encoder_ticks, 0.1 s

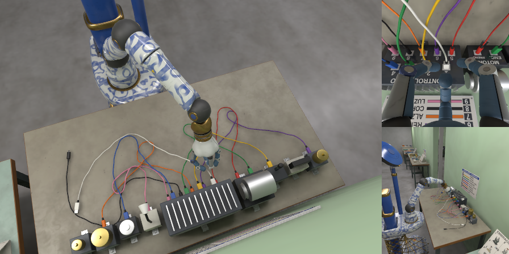R joints -17 27 9 85 -27 40 -20, 656 200 128, 55 0 -84, 41 87 27, 34, tips 0 -20 142, 30 17 146, 18 -10 96. Torso joints 402. Base. Camera 862 32 1086, -37 15 -92, 34 94 2
1853,2361,2151,3011,1739,2506,1824,34,0,-20,142,30,17,146,18,-10,96,402,0,0,2048

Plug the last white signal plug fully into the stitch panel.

1843,2305,2152,3072,1739,2507,1842,35,0,-20,142,30,18,146,18,-10,95,402,0,0,2048
